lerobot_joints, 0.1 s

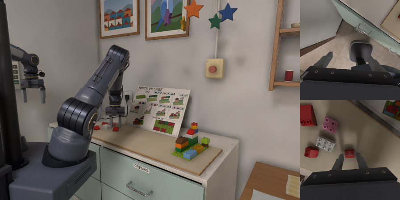R joints -5 48 5 84 -29 54 17, 540 -147 40, 0 0 -100, 16 -99 0, 40. L joints -18 2 -15 111 -21 70 11, 358 260 212, 0 0 -100, 0 -100 0, 110. Torso joints 536. Base. Camera -544 -595 400, 96 21 -17, 21 -98 0
{"right_j1.pos": -4.6, "right_j2.pos": 48.2, "right_j3.pos": 4.6, "right_j4.pos": 84.1, "right_j5.pos": -29.0, "right_j6.pos": 54.4, "right_j7.pos": 17.1, "right_grip.pos": 37, "left_j1.pos": -17.6, "left_j2.pos": 1.6, "left_j3.pos": -14.7, "left_j4.pos": 111.3, "left_j5.pos": -21.0, "left_j6.pos": 69.5, "left_j7.pos": 10.8, "left_grip.pos": 100, "t1.pos": 536.0, "forward.pos": 0.0, "left.pos": 0.0, "turn_left.pos": 0.0}

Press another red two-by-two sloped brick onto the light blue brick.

{"right_j1.pos": -4.4, "right_j2.pos": 49.3, "right_j3.pos": 4.3, "right_j4.pos": 84.4, "right_j5.pos": -29.3, "right_j6.pos": 52.9, "right_j7.pos": 17.3, "right_grip.pos": 37, "left_j1.pos": -17.7, "left_j2.pos": 1.6, "left_j3.pos": -14.7, "left_j4.pos": 111.4, "left_j5.pos": -21.0, "left_j6.pos": 69.5, "left_j7.pos": 10.8, "left_grip.pos": 100, "t1.pos": 536.1, "forward.pos": 0.0, "left.pos": 0.0, "turn_left.pos": 0.0}
